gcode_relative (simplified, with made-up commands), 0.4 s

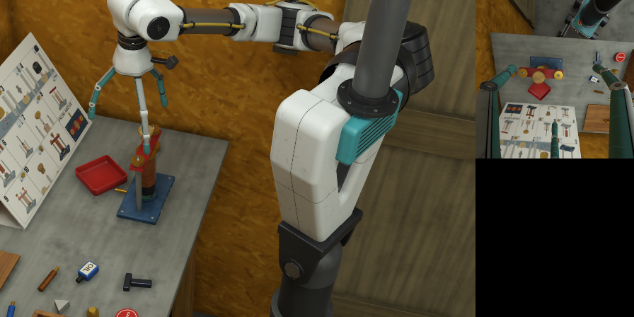R 524 -65 1097, 0 0 -100, -2 100 0, 175, tips 0 -96 200, 83 48 200, -83 48 200. Base. Camera -370 778 2078, 44 -61 -66, -77 -63 8

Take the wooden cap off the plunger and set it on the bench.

G91 G1 X4.1 Y-28.1 Z-0.7 A0.1 B0.0 C0.5 S174.9
M100 (base) -4.4 29.6 -0.3
